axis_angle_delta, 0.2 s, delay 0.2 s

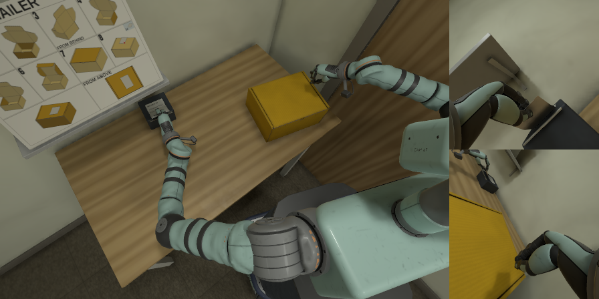R 559 -174 201, 25 3 -97, 77 60 22, 0, tips 12 34 104, 18 42 105, 3 42 105. L 626 427 108, 81 20 -55, -53 -13 -84, 0, tips 13 -37 103, 18 -45 105, 4 -45 105. Base. Camera 66 353 897, 40 -14 -91, -28 -96 3

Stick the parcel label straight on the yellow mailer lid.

right position: 0.0 0.0 0.0; thumb: 0.0 0.4 -0.1; index: 0.0 -0.3 -0.1; middle: 0.0 0.0 0.0
left position: 0.0 0.0 0.7; rotation: -0.16 0.02 -0.99 0.1; gripper: 0.0; thumb: 0.1 -1.3 -0.6; index: -0.1 1.2 -0.5; middle: 0.0 0.6 -0.3
base: 0.0 0.0 0.0
